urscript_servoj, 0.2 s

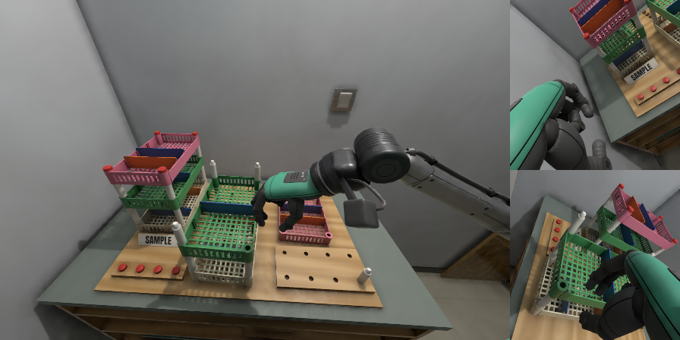R joints 52 61 -39 140 83 -69 9, 329 -71 1153, 5 12 -99, 47 87 13, 28, tips 15 25 125, 24 68 126, 6 69 125, -10 40 66, -21 40 59. L joints 90 136 -59 131 117 -75 -10, 227 446 1242, 0 0 -100, -99 15 0, 19, tips 17 -23 107, 17 -71 107, 7 -44 74, -10 -40 66, -21 -39 60. Torso joints 364. Base. Camera 101 -9 1441, 83 -9 -56, -10 -99 0
servoj([0.9069, 1.0670, -0.6885, 2.4397, 1.4524, -1.2016, 0.1545]) # right
rq_move(180) # right
set_thumb([0.015, 0.025, 0.125]) # right
set_index([0.024, 0.068, 0.126]) # right
set_middle([0.006, 0.069, 0.125]) # right
set_ring([-0.010, 0.040, 0.066]) # right
set_little([-0.021, 0.040, 0.059]) # right
servoj([1.5699, 2.3783, -1.0346, 2.2780, 2.0498, -1.3061, -0.1696]) # left
rq_move(205) # left
set_thumb([0.017, -0.023, 0.107]) # left
set_index([0.017, -0.071, 0.107]) # left
set_middle([0.007, -0.044, 0.074]) # left
set_ring([-0.010, -0.040, 0.066]) # left
set_little([-0.021, -0.039, 0.060]) # left
set_torso([0.364])
set_base([0.000, 0.000, 0.0000])

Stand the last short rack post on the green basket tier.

servoj([0.7467, 1.3524, -0.5584, 2.4672, 1.6449, -1.0482, -0.0480]) # right
set_middle([0.006, 0.068, 0.125]) # right
set_ring([-0.010, 0.041, 0.066]) # right
servoj([1.5697, 2.3786, -1.0356, 2.2773, 2.0486, -1.3058, -0.1710]) # left
set_index([0.017, -0.071, 0.108]) # left
set_middle([0.006, -0.044, 0.074]) # left
set_base([0.000, 0.000, -0.0002])
